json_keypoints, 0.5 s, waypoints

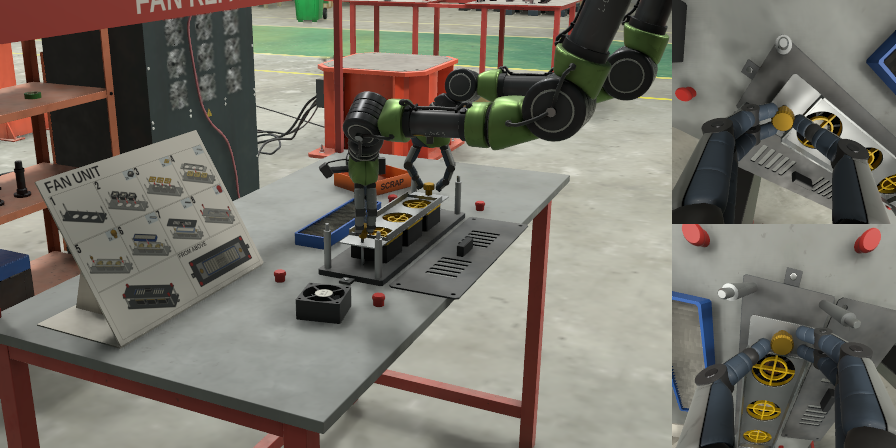R 580 -173 91, 0 0 -100, -95 -31 0, 27, tips 0 -23 146, 12 21 147, -12 21 146. L 581 170 97, 0 0 -100, 53 -85 0, 14, tips 0 17 144, 12 -15 146, -12 -14 145. Base. Camera -131 1616 647, 45 -83 -32, -88 -47 -1
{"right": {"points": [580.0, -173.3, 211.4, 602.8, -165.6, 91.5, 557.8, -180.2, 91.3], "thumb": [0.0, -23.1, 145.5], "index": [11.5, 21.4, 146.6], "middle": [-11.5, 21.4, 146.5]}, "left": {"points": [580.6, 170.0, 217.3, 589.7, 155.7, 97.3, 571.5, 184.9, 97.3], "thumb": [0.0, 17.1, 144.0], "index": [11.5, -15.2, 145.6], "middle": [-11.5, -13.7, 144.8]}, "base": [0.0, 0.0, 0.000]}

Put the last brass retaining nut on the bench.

{"right": {"points": [579.8, -171.4, 210.8, 583.2, -162.6, 90.7, 575.8, -181.2, 90.8], "thumb": [0.0, -2.4, 137.7], "index": [11.5, 3.3, 141.6], "middle": [-11.5, 4.1, 141.5]}, "left": {"points": [590.7, 170.2, 224.3, 587.2, 161.0, 104.3, 593.7, 179.9, 104.3], "thumb": [0.0, -2.9, 136.0], "index": [11.5, 4.0, 137.4], "middle": [-11.5, 1.4, 138.7]}, "base": [0.1, -0.1, 0.000]}
